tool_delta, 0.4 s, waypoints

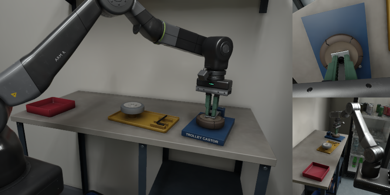R 237 250 701, 0 100 0, -79 0 61, 12. Base. Camera 324, 0 27 96, 100 -2 0

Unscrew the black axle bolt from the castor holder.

R499500500500499388497 B500500500
